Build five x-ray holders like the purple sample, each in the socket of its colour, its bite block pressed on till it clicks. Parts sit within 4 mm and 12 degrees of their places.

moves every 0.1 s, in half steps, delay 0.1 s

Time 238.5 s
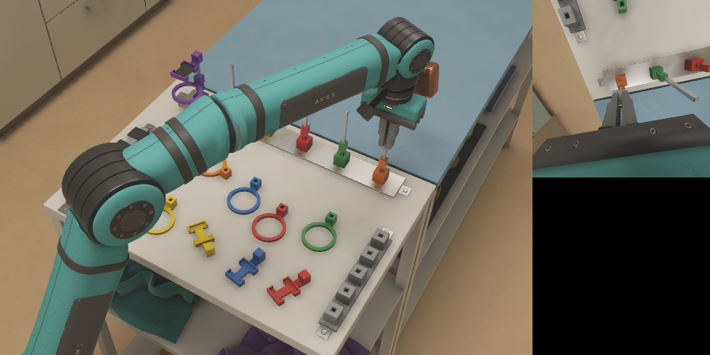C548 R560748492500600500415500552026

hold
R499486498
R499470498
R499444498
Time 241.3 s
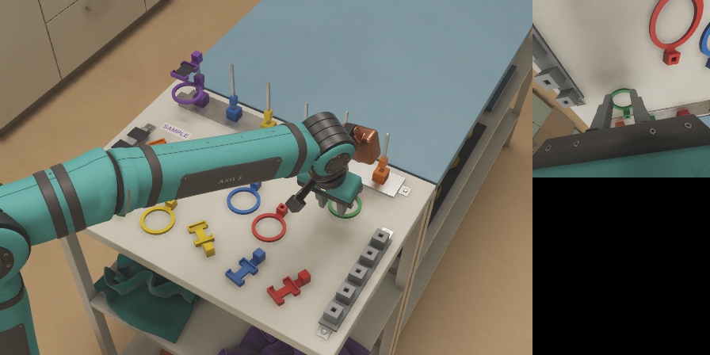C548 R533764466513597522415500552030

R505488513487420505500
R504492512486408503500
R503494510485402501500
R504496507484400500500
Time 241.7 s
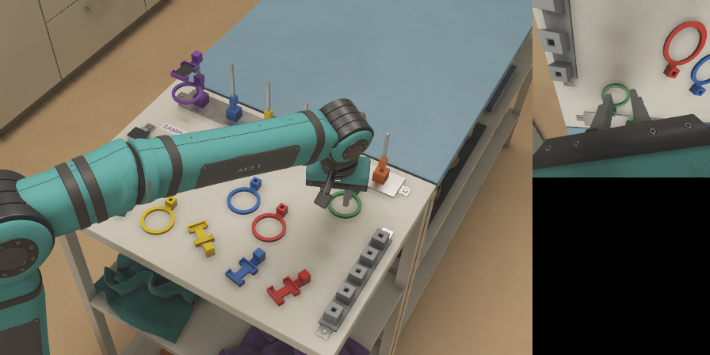C548 R534762468500599516400501499030

R504496507483400498500
R506498508483402493500
R510496510486402491500
R513500516488406491500
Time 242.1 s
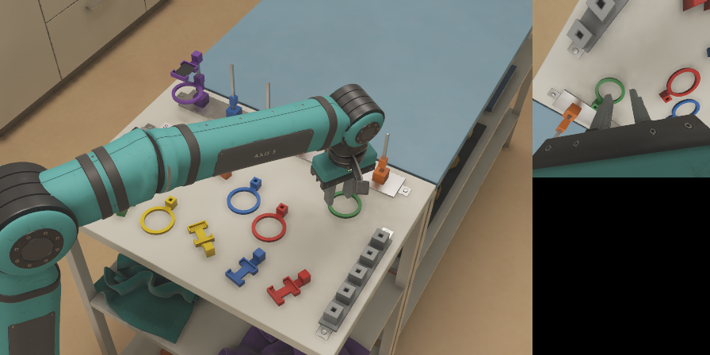C548 R536761470497600505418501443030

R527506538491426491500
R539512556493450495500
R539520556496476497500
R528522539
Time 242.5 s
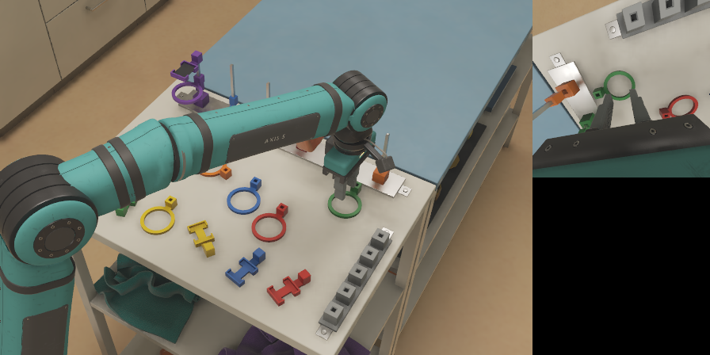C548 R541763476500600500443500418030

R511514517
hold
R498500501
hold
hold
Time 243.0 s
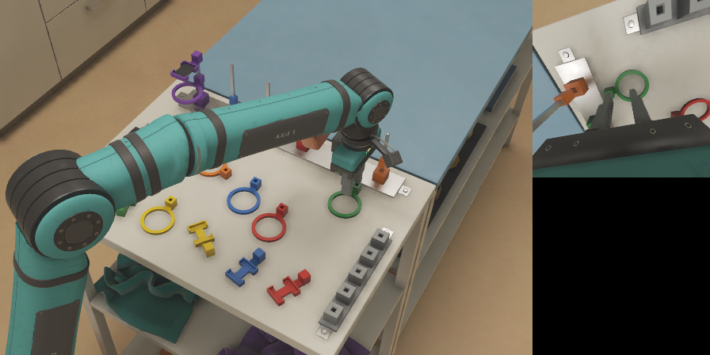C548 R543766480500600500444500417030

R495484496
R490472485500500500490
R474476460
R458492439
R458512439
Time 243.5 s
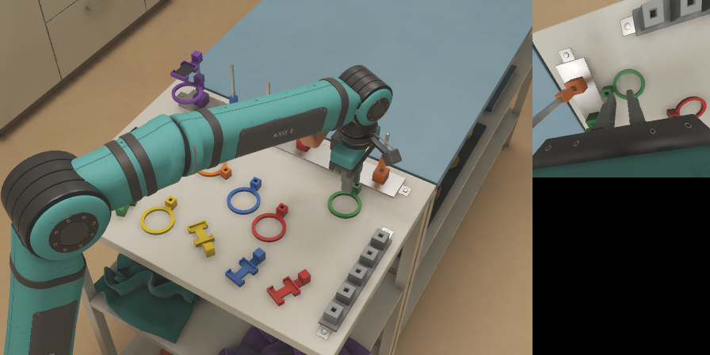C548 R541763476500600500444500417020

R468522453
R483522477
hold
hold
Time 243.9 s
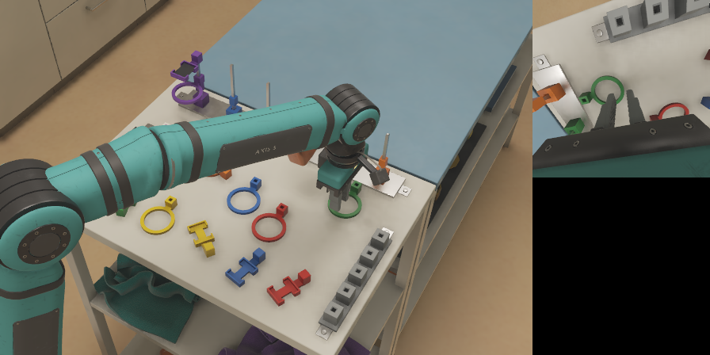C548 R536766469500600500444500417020

hold
R500512500
R499528498
R499540498
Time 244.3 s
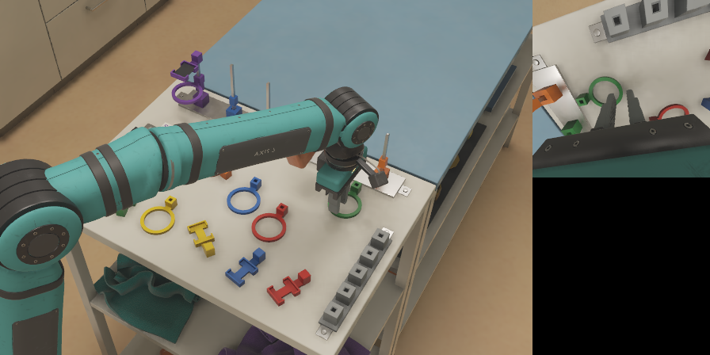C548 R536768469500600500444500417020

R497538499
R497524499
hold
hold
